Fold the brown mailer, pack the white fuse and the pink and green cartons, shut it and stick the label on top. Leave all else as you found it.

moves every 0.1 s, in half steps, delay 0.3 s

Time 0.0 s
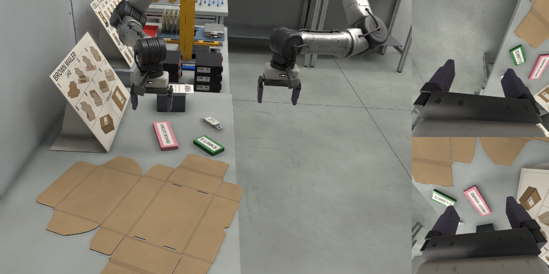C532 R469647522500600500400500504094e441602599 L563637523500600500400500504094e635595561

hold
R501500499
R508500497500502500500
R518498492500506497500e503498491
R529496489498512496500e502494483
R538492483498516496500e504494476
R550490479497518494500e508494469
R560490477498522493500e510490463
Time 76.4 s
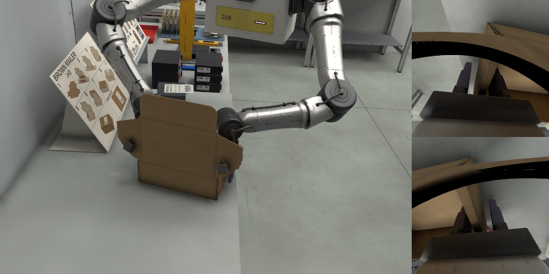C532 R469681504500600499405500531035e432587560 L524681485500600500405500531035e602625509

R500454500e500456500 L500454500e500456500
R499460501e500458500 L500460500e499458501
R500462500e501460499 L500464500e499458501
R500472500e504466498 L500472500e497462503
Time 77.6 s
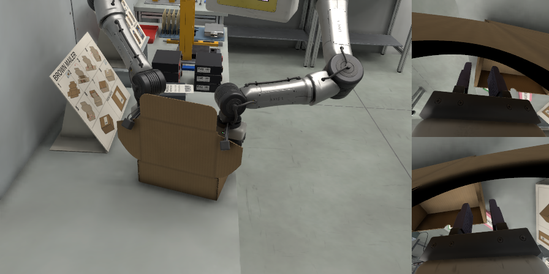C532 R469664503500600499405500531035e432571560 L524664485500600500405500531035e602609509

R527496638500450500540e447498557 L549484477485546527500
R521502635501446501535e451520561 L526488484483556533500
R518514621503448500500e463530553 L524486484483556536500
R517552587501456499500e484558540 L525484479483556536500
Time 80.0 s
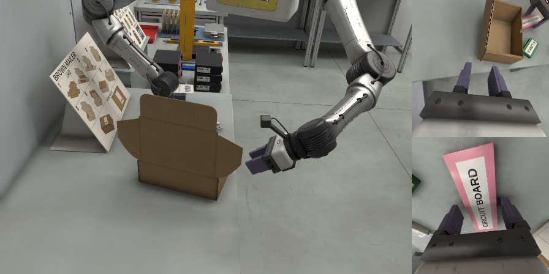C532 R477688550500600501403500474077e421590579 L539651460425561524531500595035e624606511

hold
hold
R500490500
R500444500e482460499
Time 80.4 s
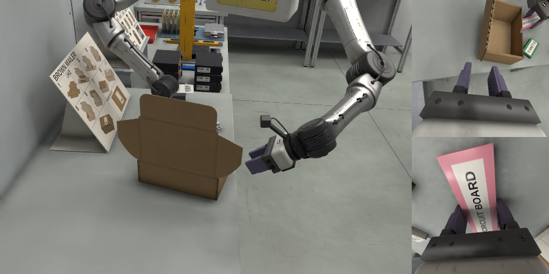C532 R476689550500600501403500474058e421590579 L539651460425561524531500595035e624606511

R501396496500498500500e470430499
R504378484500484500500e474416492
R510390469501466499500
R525430436501454499500
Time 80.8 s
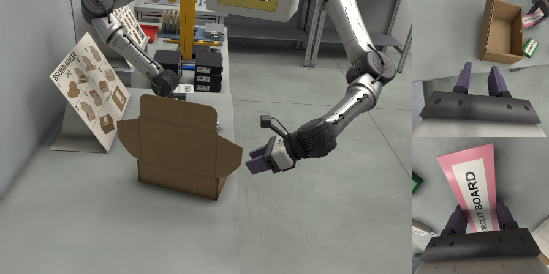C532 R477678550500600500403500474057e418583579 L539651460425561524531500595035e624606511

R538468404500448500500
R545494383500444500500
R547504374500442500500
R547508374500442500500
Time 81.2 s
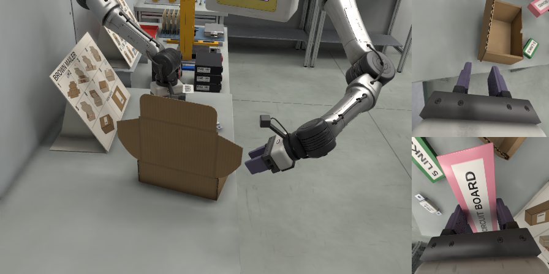C532 R481663537500600501416500446057e421571570 L539651460425561524531500595035e624606511

R547510374499440499500e589510432
R547510374497440500500
R543508381497446500500
R528504427500466500500
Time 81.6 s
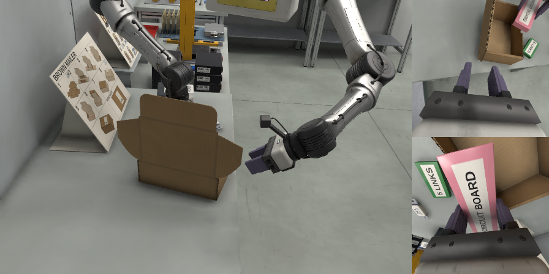C532 R491664511500600501445501416057e439572555 L539651460425561524531500595035e624607511

R509502473
R497502500
hold
hold
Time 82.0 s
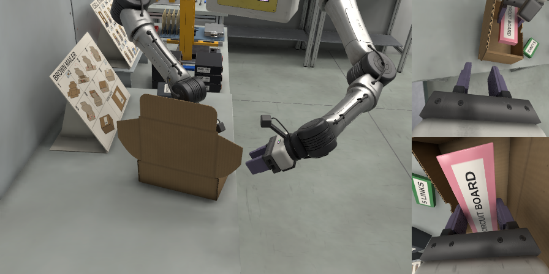C532 R497665495500600501469501405057e452576548 L539651460425561524531500595035e624607511

hold
R500542497
R498582496497500500500
R501596499e538564506
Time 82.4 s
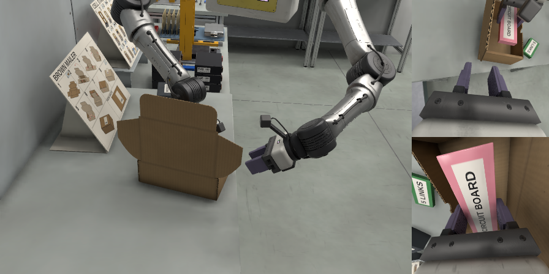C532 R497665495500600501469501405057e452577548 L539651460425561524531500595035e624607511

R501582499e538554506
R500562497e531544505
R500544500500500500512e520532505
R500520500
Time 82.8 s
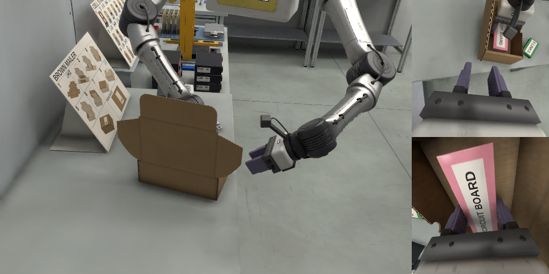C532 R497682494500600500469500405057e459588549 L539651460425561524531500595035e624606511

R499506499
hold
hold
hold
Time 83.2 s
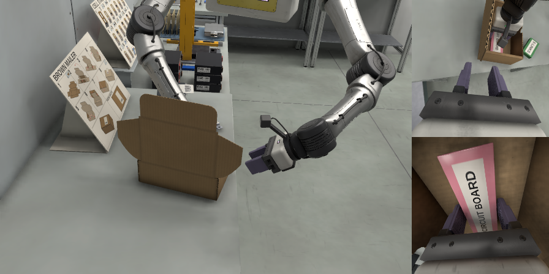C532 R497688494500600500469500405069e462593550 L539651460425561524531500595035e624607511

R500448500500502500500
R500396503500506500506
R502376510499516501500e445406492
R511396529500526500500e453418497
R529434563501530499500e461440504
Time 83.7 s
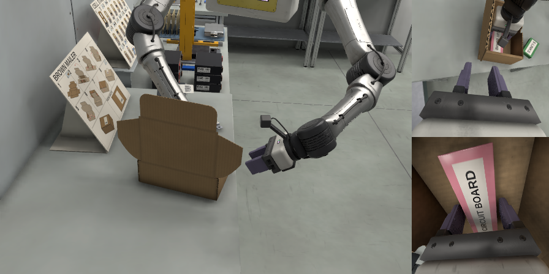C532 R497681494500600500468500405069e456586549 L539651460425561524531500595035e624607511

R540470595501532499500
R549492615501534499500
R550500619500534500500
R550510616500534500500e495512506
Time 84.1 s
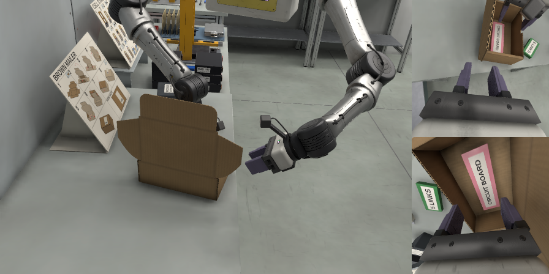C532 R501663503500600499451499413075e448573549 L539651460425561524531500595035e624606511

R544526605503532500500e504528504
R532560574503524500500e513554507
R518584542501514499500e519568509
R508564518
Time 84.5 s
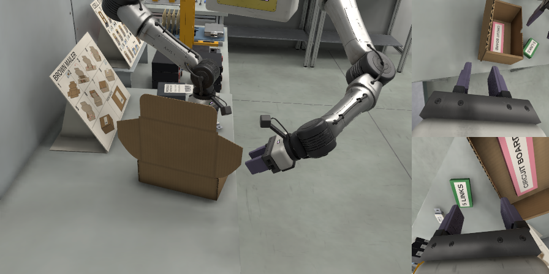C532 R511664527500600498431499427075e446575551 L539651460425561524531500595035e624606511

R502524504500502500500
hold
hold
R503532503
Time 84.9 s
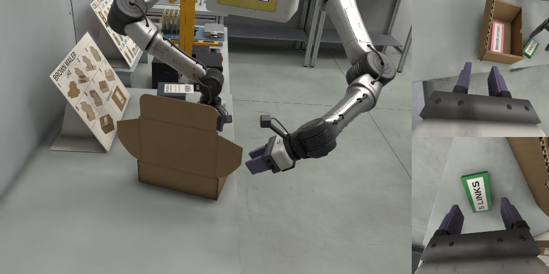C532 R514677535500600500425500434075e448585552 L539651460425561524531500595035e624607511

R504562504501498499500
R506564505
R501542501500498500460
R499520499
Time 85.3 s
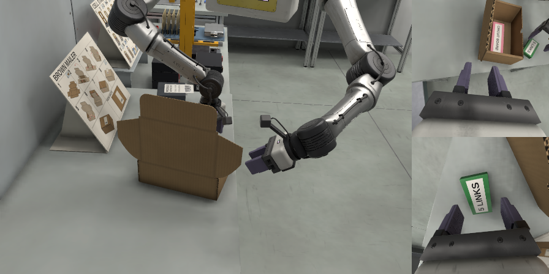C532 R514679535500600499425499434075e449586553 L539651460425561524531500595035e624607511

hold
hold
hold
hold
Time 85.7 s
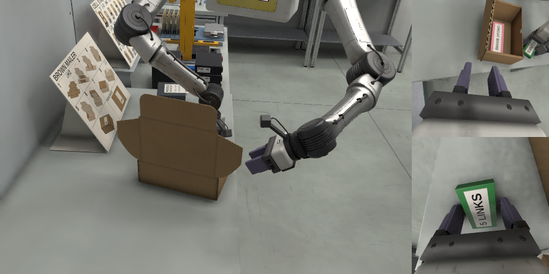C532 R515689535500600500426500433066e452593554 L539651460425561524531500595035e624607511

R500492500
R500454500e490466490
R500410497500504500500e475434485
R497386492500522500500
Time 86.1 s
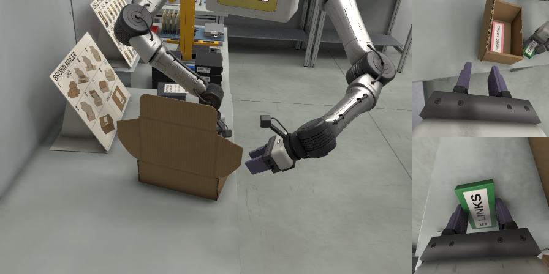C532 R515689535500600500426500433055e452593554 L539651460425561524531500595035e624607511

R495392485500540500500
R492418462500550500500
R490450435500552500500 L500500500
R484478409500556500500e511492491
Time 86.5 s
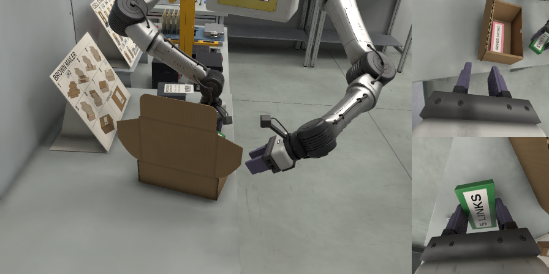C532 R514671535500600500419500441054e446581553 L539651460425561524531500595035e624607511

R480498396500560500500e521504489
R478508392500560500500e527512489
R478510392500560500500e534518488
R480510390497562500500e545524484
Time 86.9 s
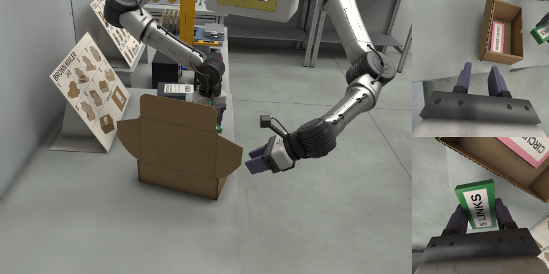C532 R512662520500600500403500477054e447578551 L539651460425561524531500595035e624606511

R480508399497558500500e549520483
R487506435499536501500
R495500476499514501500
hold
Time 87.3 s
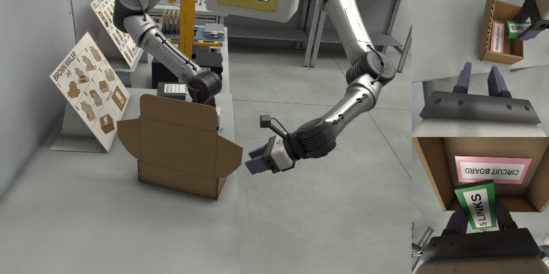C532 R507664497500600501402500522054e456583548 L539651460425561524531500595035e624606511

hold
R500548497499498499500
R498594496
R501596501
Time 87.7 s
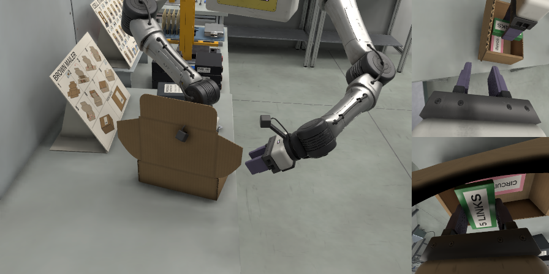C532 R506665492500600500405500532054e458583548 L539651460425561524531500595035e624606511

R501564501499498501513
R499532499
hold
hold
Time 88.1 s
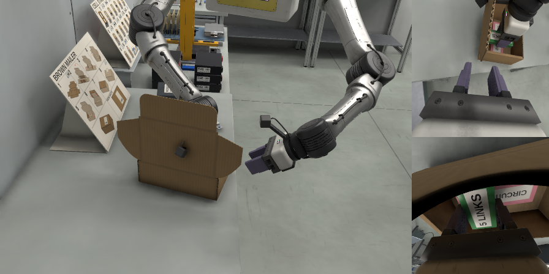C532 R506681492500600500405500532054e465595550 L539651460425561524531500595035e624606511

hold
hold
hold
R500450500e476464491
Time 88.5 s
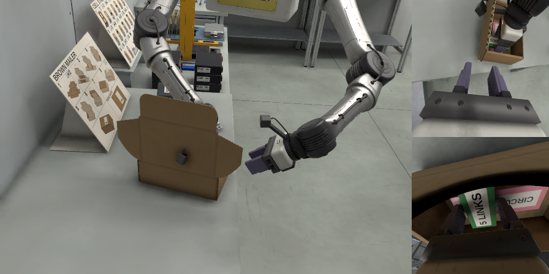C532 R506683492500600499405500531067e466596550 L539651460425561524531500595035e624606511

R500404503501500499483e452432487
R501394520500492500500
R504420548500482500500
R514454584501470499500
R516482608503462500500e445472520
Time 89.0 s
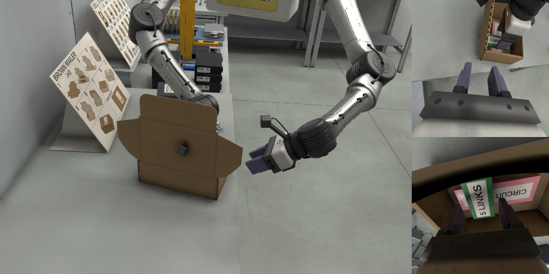C532 R506671492500600499405500531067e458585548 L539651460425561524531500595035e624607511

R516498620501458501500e454482520
R518502624500456500500e462490520
R517502625501456499500e468498519
R517502625503458500500e475498515
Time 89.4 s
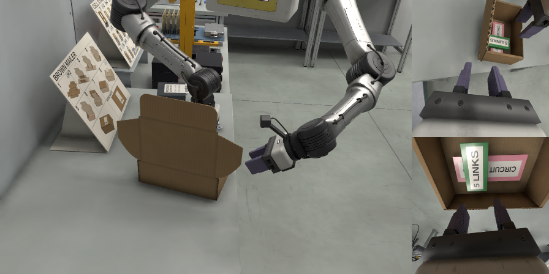C532 R508662510500600499400500508050e447579552 L539651460425561524531500595035e624607511

R517502625501458501500e485504510
R519502625500456500500e492508509
R518502624501456499500e496512507
R516504623503458500500e506518503
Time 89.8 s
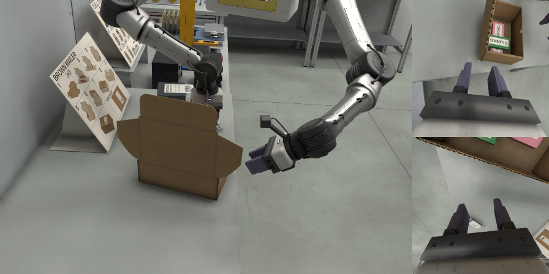C532 R512662536500600499403500477050e441579555 L539651460425561524531500595035e624607511

R515514616501460501500e514528500
R516526603500462500500e519544504
R511558570500476500500e505582532
R507582539e492604558
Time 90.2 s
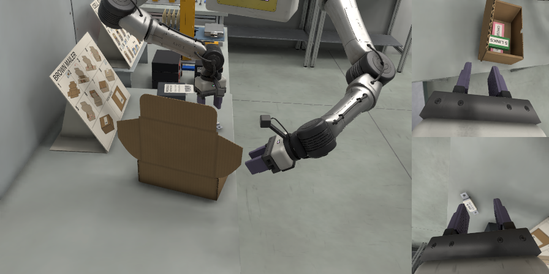C532 R514663558500600499412500452050e441581556 L539651460425561524531500595035e624606511

R501562517503498500500e492574550
hold
R498502496
hold
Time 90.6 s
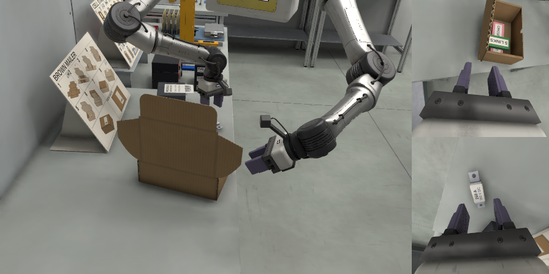C532 R517674574500600499422500437050e442596562 L539651460425561524531500595035e624606511

R501506501
R506532497499502501500
R508558494
R507558496500502500500e512542522
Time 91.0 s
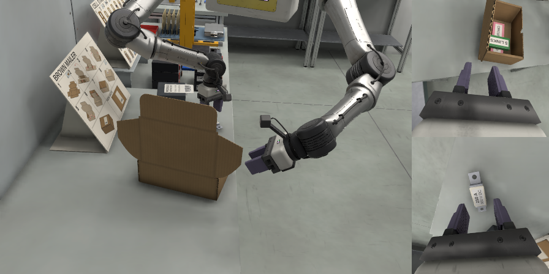C532 R517677574501600500423500436050e442600565 L539651460425561524531500595035e624606511

R504542498500502500460e501540531
R499522499e496524524
Re499508510
hold
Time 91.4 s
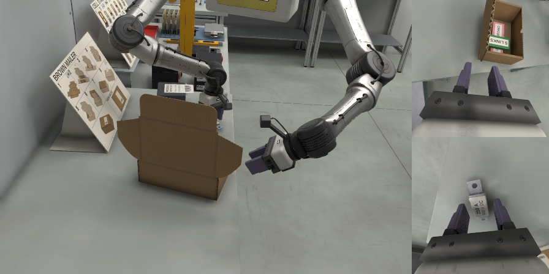C532 R518687573500600500422500438050e444608569 L539651460425561524531500595035e624607511

hold
hold
hold
hold
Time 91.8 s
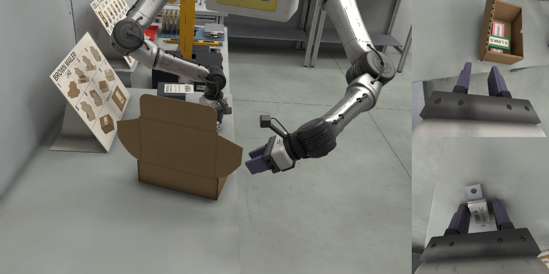C532 R518689573500600499422499438039e444609570 L539651460425561524531500595035e624606511

R500490500
R500448500
R500400500
R495382490500506500500e475442474
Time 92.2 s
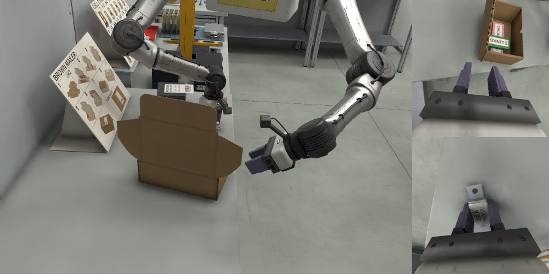C532 R518689573500600499422499438029e444609570 L539651460425561524531500595035e624606511

R489390476500514500500e477438475
R477424446500524500500
R465460415500534500500
R453488392500540500500
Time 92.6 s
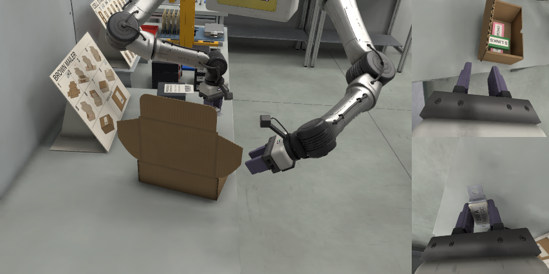C532 R518669572500600499420499440029e439598566 L539651460425561524531500595035e624607511

R450500384500544500500e475472506
R450504381500544500500e484478502
R450506381500544500500e493486499
R450506381499544499500e500490494
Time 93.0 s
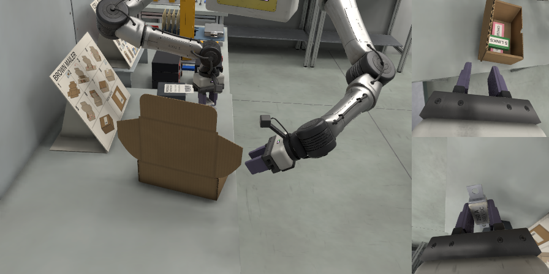C532 R510662554500600500408499462029e432590567 L539651460425561524531500595035e624606511

R448506383497544500500e507494490
R448504383499544501500e517498485
R451506383500542500500e525500479
R451506383499542499500e533504474
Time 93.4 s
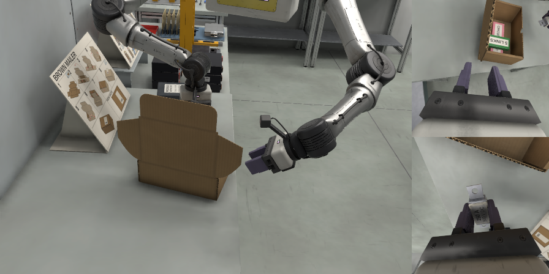C532 R499663529500600500400500493029e432588566 L539651460425561524531500595035e624607511

R453506390497540500500e536506473
R471502432499526501500e526502481
R491502475
hold
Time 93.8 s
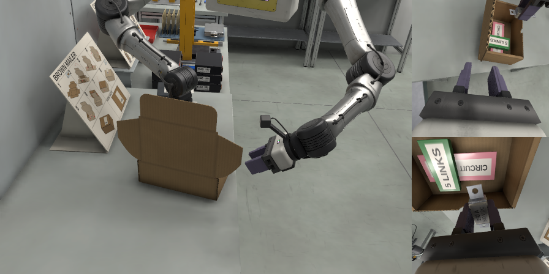C532 R490664507500600500402500521029e437588562 L539651460425561524531500595035e624606511

hold
R501498501500500500500
hold
R501526499
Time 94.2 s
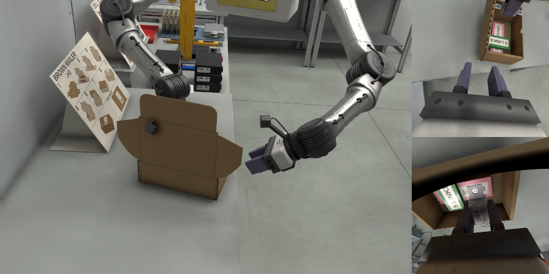C532 R486665499500600500405500532029e440589560 L539651460425561524531500595035e624606511

R504576496
R506598497
R506580500
R500546500500498500513
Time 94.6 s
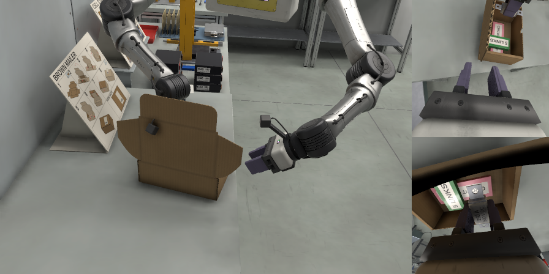C532 R486668498500600500405500532029e443593559 L538651460425561524531500595035e624606511

R497520500
hold
hold
hold
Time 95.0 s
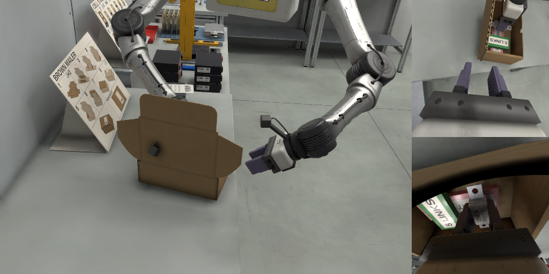C532 R487683498500600500405500531029e448600560 L539651460425561524531500595035e624606511

hold
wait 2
R500446500e474464495
R499394499499498501460e455436493
R494380495493482510460e457426490
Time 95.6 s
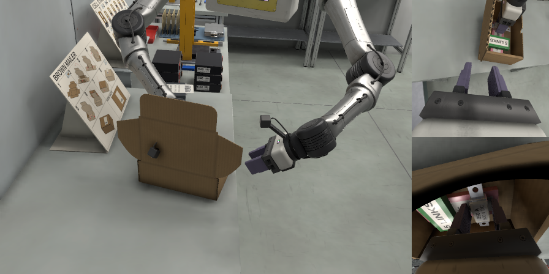C532 R487683498500600500405500531042e448600560 L539651460425561524531500595035e624606511

R496400493491464519460e473432488
R498414493488450527500e485434483
R495420490487442532500e490434485
R494422489485440533465e491434486
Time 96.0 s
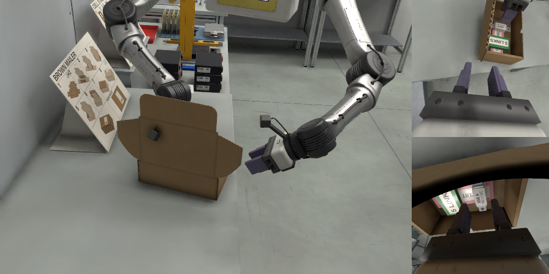C532 R486664498495600497403496523042e440586558 L538651460425561524531500595035e624606511

R494424486484440532500e491434489
R497424486484438532500
R498422484485438533500
R498422484485440533500
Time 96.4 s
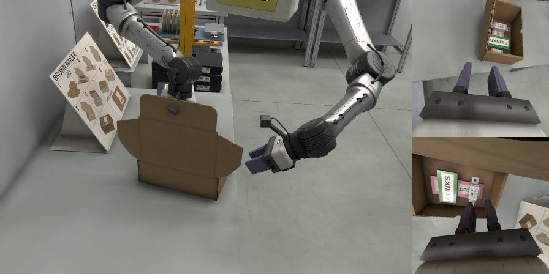C532 R485647496478596480405475484012e438572555 L539651460425561524531500595035e624607511

R498422484484440532500
R500424486484440532500e487430507
R498424484484440532500e486426512
R498424476485442530500
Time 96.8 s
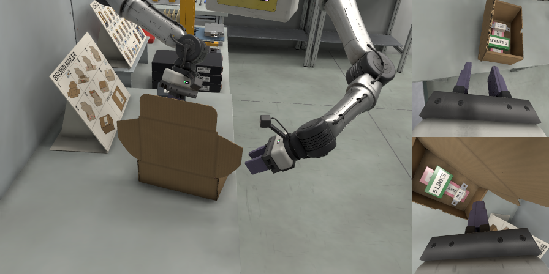C532 R485631492470586458429451450000e436559555 L539651460425561524531500595035e624606511

R493432466488450527500
R486458442492470517500
R475486422
R477504426500498500500
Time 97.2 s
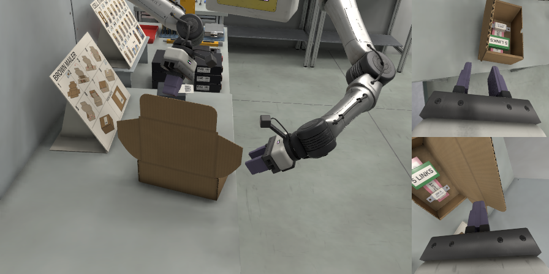C532 R484615488475573437468432434000e433545558 L539651460425561524531500595035e624606511

R483510445e515510487
R492510473e511504491
hold
hold
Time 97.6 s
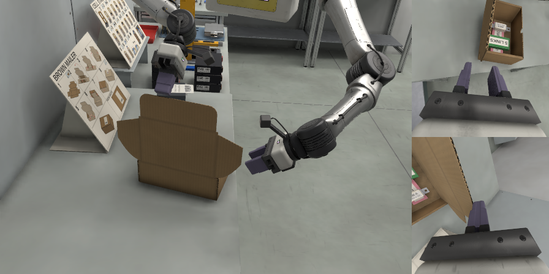C532 R480612474478571433478429433000e436546555 L539651460425561524531500595035e624606511

hold
R503512511
R506522525497500500500
R508520532
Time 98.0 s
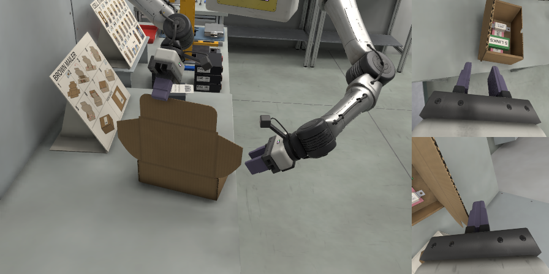C532 R479613472478571433478429433000e437546555 L539651460425561524531500595035e624606511

R508510529
R510516534
R513522539
R516532545
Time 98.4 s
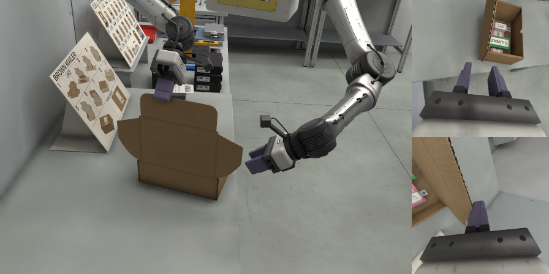C532 R481615476478570432478428434000e435547556 L539651460425561524531500595035e624606511

R517540546e496518502
R516556545
R514576538
R509588528503502500500
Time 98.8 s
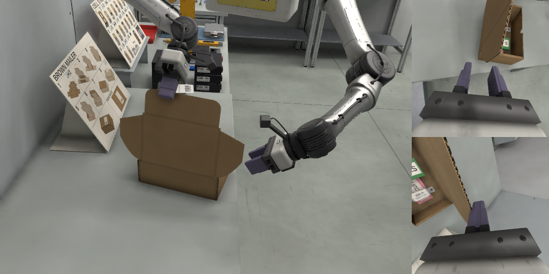C532 R483618484477569432478428434000e433549557 L538651460425561524531500595035e624606511

R506588514
R500580497e518552490
R495572482e517544491
R489552465e518530490
